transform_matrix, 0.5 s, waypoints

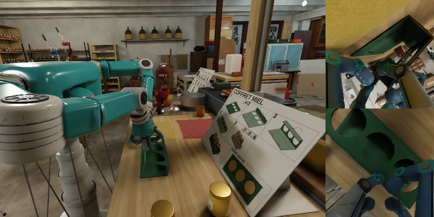R 427 -126 889, 11 29 -95, 13 -95 -27, 6, tips 0 1 123, 19 0 91, 0 20 91, -20 0 91. L 392 16 846, 17 -87 -47, 95 27 -15, 0, tips 0 3 120, 19 0 91, 0 -9 119, -19 0 91. Base. Camera 540 -684 1219, -9 95 -31, 100 8 -3
right matrix: 0.985 0.134 0.107 0.427 0.098 -0.953 0.288 -0.126 0.140 -0.273 -0.952 0.889; gripper: 0.006; thumb: 0.000 0.001 0.123; index: 0.019 0.000 0.091; middle: 0.000 0.020 0.091; ring: -0.020 0.000 0.091
left matrix: -0.254 0.952 0.172 0.392 0.418 0.269 -0.868 0.016 -0.872 -0.148 -0.466 0.846; gripper: 0.000; thumb: 0.000 0.003 0.120; index: 0.019 0.000 0.091; middle: 0.000 -0.009 0.119; ring: -0.019 0.000 0.091
base: 0.000 0.000 0.000

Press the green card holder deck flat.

right matrix: 0.978 0.192 0.086 0.432 0.160 -0.944 0.289 -0.128 0.137 -0.268 -0.954 0.873; index: 0.019 0.000 0.092; ring: -0.020 0.000 0.092
left matrix: -0.252 0.952 0.173 0.392 0.419 0.268 -0.868 0.016 -0.873 -0.146 -0.466 0.845; thumb: 0.000 -0.006 0.114; index: 0.020 0.000 0.090; middle: 0.000 0.004 0.111; ring: -0.020 0.000 0.091
base: -0.001 0.000 0.000
